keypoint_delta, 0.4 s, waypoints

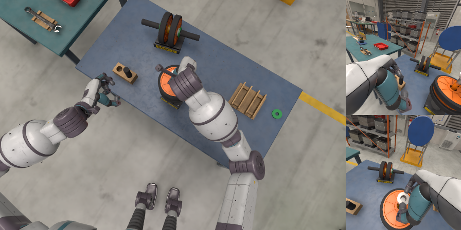R 6 844 333, -34 94 5, 55 16 82, 19, tips 25 31 134, 25 84 135, 8 55 78. L -253 854 266, 57 80 21, 35 0 -94, 29, tips 24 -24 133, 24 -92 135, 8 -54 93. Camera 1154, -1 98 18, 100 1 0

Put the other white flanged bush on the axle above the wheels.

R500519500508502511492497488t500513493i501488496m500500500 L500500500501500496498500504t500500501i500500500m500500500
